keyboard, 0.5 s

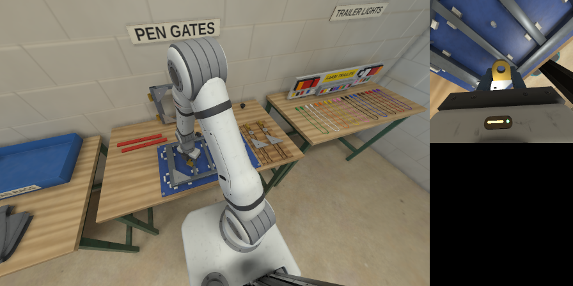R -132 685 423, -1 100 -1, 89 1 -45, 40. Base. Camera 776, 0 78 63, 100 0 0

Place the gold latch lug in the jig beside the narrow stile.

> d115 w65 e15 x10
